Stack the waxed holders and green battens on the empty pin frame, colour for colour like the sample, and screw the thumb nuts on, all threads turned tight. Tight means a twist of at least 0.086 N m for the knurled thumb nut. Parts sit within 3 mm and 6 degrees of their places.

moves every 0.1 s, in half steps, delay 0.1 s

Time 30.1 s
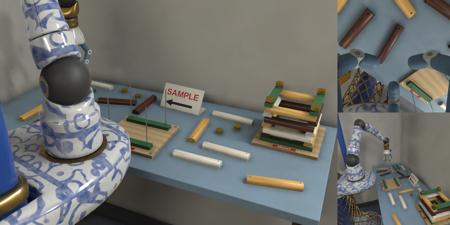C527 R419619566500600500598500481043t500471633i526515633m475514633e414514496

hold
hold
R502522494
R503550491
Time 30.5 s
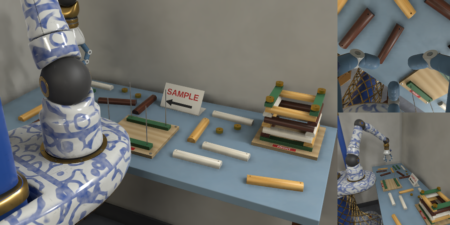C527 R420621566500600500598500481043t500471632i526515633m475514633e414515497

R505582485
R504606480
R507616479
R507610479
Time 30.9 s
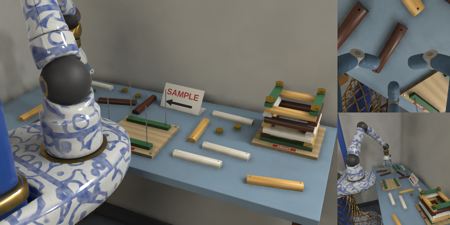C527 R421642562500600500598500481043t500471632i526515633m475514633e411521505

R506588481
R503560486
R500530494
R501508498502502501500
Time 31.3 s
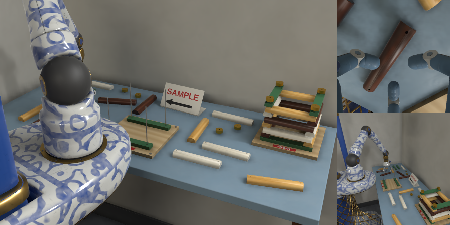C527 R421656559500600500598500481043t500471632i526515633m475514633e411527511

hold
hold
R498512493
R498524487
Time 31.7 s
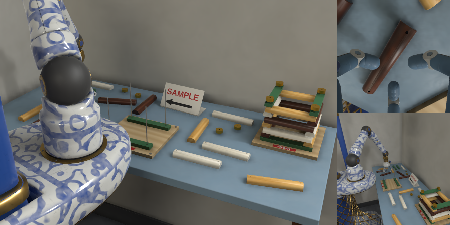C527 R421657559500600501598500480043t500471632i526515633m475514633e411528512

R499528485
R498528487
R499526491
R499520496
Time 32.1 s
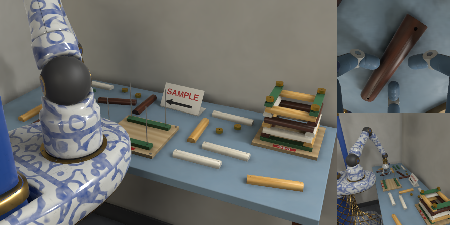C527 R421663556500600501598500480043t500471632i526515633m475514633e411530514

hold
R500502500
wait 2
Rt500506500i496497500m504498500
hold
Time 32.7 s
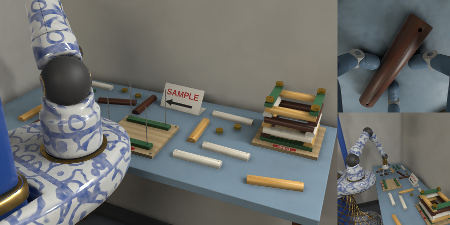C527 R421664556500600501598500480042t500471632i525515633m475514633e411531515

Rt500501500i496497500m504498500
Ri495497500m499500500
hold
Rt500503499i499498499m502498499
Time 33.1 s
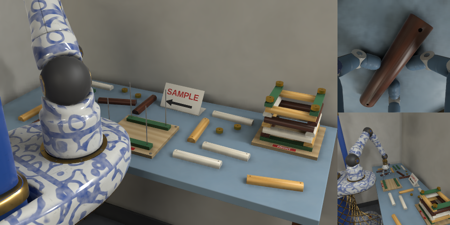C527 R421664556500600501598500480037t500472633i521513633m477514633e411531515

Rt500506498i497497497m506496497
hold
R500492500t500506498m505496498
R500480500t500505498i497496498m503496499
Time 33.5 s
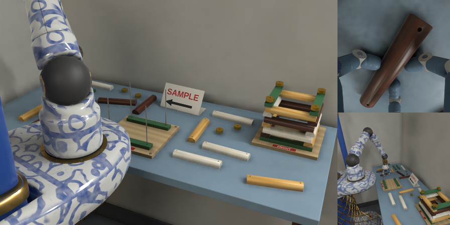C527 R421664556500600501598500480033t500473633i519513632m480513632e411531515

R503458499m502496499
R504432499500502500500
R519414494500504500500i499495499m501495499
R545408485500506500500
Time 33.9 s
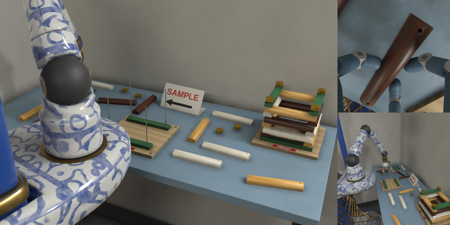C527 R422651556500600501598500479032t500473633i519513632m481513632e412522507

R566410480498510499500
R577414477498512499500
R580416476498512499500
R582416475498512499500
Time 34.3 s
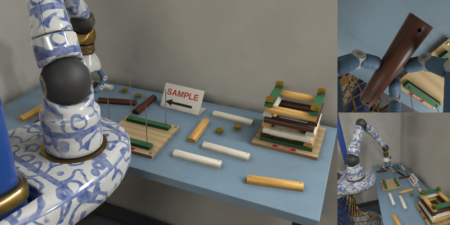C527 R435634551500600501596501472032t500472633i519512632m481512632e419513498

R587426472498512499500t500506497i500495498m500495498
R594444470498512499500
R601464470499514497500e530488480
R602484471499514497500
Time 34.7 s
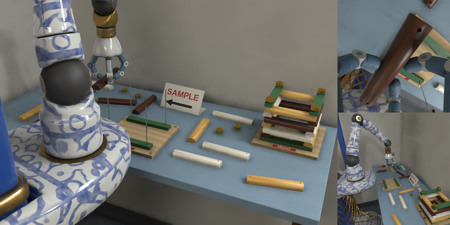C527 R457619544499600502593501462032t500472633i519512632m481512632e431505486

R584496475498512499500
R559500482498508499500
R535500491499506497500
R516500495
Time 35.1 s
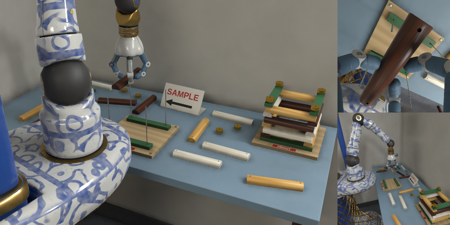C527 R470619540499600501590501457032t500472633i519512632m481512632e434505487

R507500498
R504500499
hold
hold
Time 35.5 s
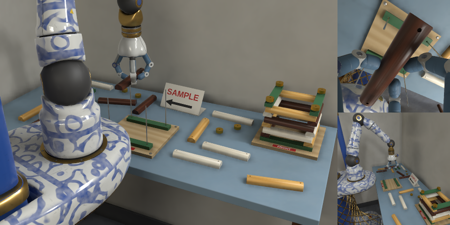C527 R472619540500600501590500456032t500472633i519512632m481512632e434505487

hold
R483504494
R468508489499500502500
R458512486497502501500
R460516487
